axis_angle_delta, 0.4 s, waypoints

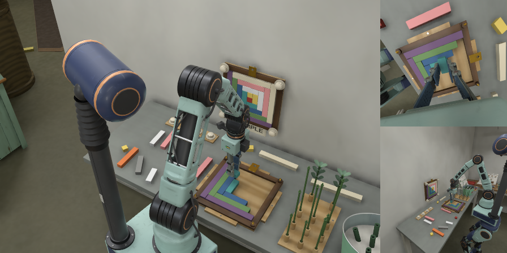R 423 91 96, 1 1 -100, 100 9 1, 22. Base. Camera -426 -528 1205, 54 53 -65, 68 -73 -3

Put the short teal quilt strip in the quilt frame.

position: -1.3 -5.4 -2.4; rotation: -0.13 0.02 0.99 5.1; gripper: 1.4
base: 0.0 0.0 0.0
